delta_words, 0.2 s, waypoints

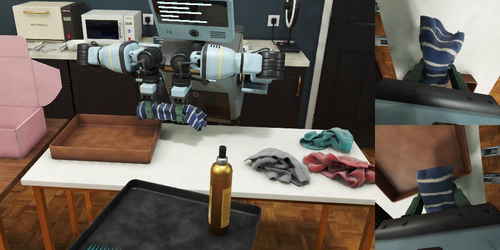R -129 553 1290, 1 100 1, 25 -1 97, 58. L -17 552 1257, 1 100 2, -24 2 -97, 54. Base. Camera 1477, 0 43 90, 100 -1 0

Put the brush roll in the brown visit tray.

R right 0 tipaway 0 close 2 L right 0 tipaway 0 close 2 B497496488
